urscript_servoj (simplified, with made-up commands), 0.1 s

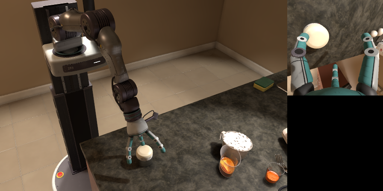R joints -11 65 87 0 28, 575 97 1005, 46 9 -88, 85 -32 41, 119, tips 0 -68 123, 59 34 123, -59 34 123. Torso joints 841. Camera 1091 -188 1696, -70 38 -60, 47 88 1
servoj([-0.1850, 1.1317, 1.5136, 0.0069, 0.4959])
rq_move(0)
set_thumb([0.000, -0.068, 0.123])
set_index([0.059, 0.034, 0.123])
set_middle([-0.059, 0.034, 0.123])
set_torso([0.841])

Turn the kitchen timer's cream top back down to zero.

servoj([-0.1949, 1.1518, 1.4927, -0.0003, 0.3132])
set_thumb([0.000, -0.069, 0.123])
